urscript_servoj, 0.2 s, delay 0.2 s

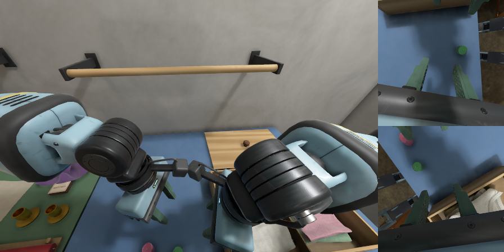R joints 114 30 -75 140 -93 89 34, 310 -48 139, 6 26 -96, 97 -25 0, 44. L joints 139 36 -101 133 104 -62 -11, 337 55 138, -7 -30 -95, -97 25 -1, 44. Torso joints 368. Base. Head 0 38. Camera 215 1 482, 79 0 -61, 0 -100 0
servoj([1.9858, 0.5250, -1.3066, 2.4512, -1.6156, 1.5542, 0.5962]) # right
rq_move(154) # right
servoj([2.4179, 0.6237, -1.7692, 2.3178, 1.8115, -1.0781, -0.1897]) # left
rq_move(154) # left
set_torso([0.368])
set_base([0.000, 0.000, 0.0000])
set_head([0.0013, 0.6615])

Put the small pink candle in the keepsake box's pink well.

servoj([1.9849, 0.5297, -1.3056, 2.4541, -1.6163, 1.5530, 0.5946]) # right
servoj([2.4189, 0.6176, -1.7685, 2.3164, 1.8118, -1.0787, -0.1846]) # left
set_base([-0.017, 0.015, 0.1522])
set_head([0.0008, 0.6628])
